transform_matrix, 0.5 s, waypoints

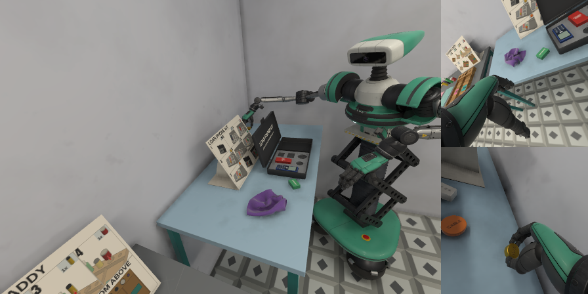R 480 -658 60, -1 0 -100, 100 2 -1, 27, tips 15 24 124, 24 66 125, 6 67 125, -10 41 57, -22 41 52. L 449 296 134, 0 1 -100, -91 41 0, 96, tips 15 12 123, 21 -106 124, 4 -106 125, -13 -107 122, -28 -104 102. Base. Camera 1069 761 669, -21 -87 -44, -94 29 -15
right matrix: -0.019 1.000 -0.010 0.480 1.000 0.019 -0.001 -0.658 -0.001 -0.010 -1.000 0.060; gripper: 0.027; thumb: 0.015 0.024 0.124; index: 0.024 0.066 0.125; middle: 0.006 0.067 0.125; ring: -0.010 0.041 0.057; little: -0.022 0.041 0.052
left matrix: -0.410 -0.912 0.000 0.449 -0.912 0.410 0.011 0.296 -0.010 0.005 -1.000 0.134; gripper: 0.096; thumb: 0.015 0.012 0.123; index: 0.021 -0.106 0.124; middle: 0.004 -0.106 0.125; ring: -0.013 -0.107 0.122; little: -0.028 -0.104 0.102
base: 0.000 0.000 0.000

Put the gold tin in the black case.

right matrix: -0.027 1.000 -0.010 0.480 1.000 0.027 -0.001 -0.656 -0.001 -0.010 -1.000 0.112; gripper: 0.012; thumb: 0.016 0.046 0.118; index: 0.023 0.057 0.123; middle: 0.006 0.056 0.121; ring: -0.011 0.042 0.056; little: -0.021 0.042 0.051
left matrix: -0.410 -0.912 0.000 0.449 -0.912 0.410 0.010 0.296 -0.009 0.004 -1.000 0.134
